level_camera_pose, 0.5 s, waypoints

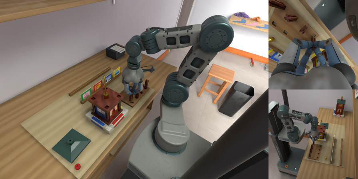R 27 537 557, 0 100 0, -56 0 -83, 9, tips 0 -14 156, 15 0 157, 0 14 157, -13 0 158. Base. Camera 655, 5 68 73, 100 -8 0
R507634389500600500444500417009t500500500i500500500m500500500r500500500 B500500500

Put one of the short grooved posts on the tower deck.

R474597381500600500444500417000t500518490i471500481m500472482r530500480
